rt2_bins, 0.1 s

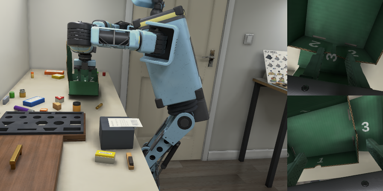R 487 -45 138, 2 15 -99, 35 -93 -13, 110. L 424 139 79, 0 -1 -100, -93 -36 0, 40. Base. Camera -108 1436 434, 15 -95 -28, -98 -18 9

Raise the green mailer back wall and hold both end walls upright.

0 139 113 129 147 125 126 0 128 128 128 128 128 128 159 128 128 128
